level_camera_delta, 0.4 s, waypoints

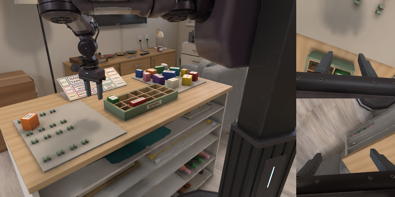R 552 299 1108, 0 100 0, -95 0 -31, 110. L -235 349 809, 1 100 0, -85 1 52, 57. Base. Camera 467, 0 41 91, 100 0 0

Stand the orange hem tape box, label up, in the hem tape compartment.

R500500500 L365501455500476501500 B500500500
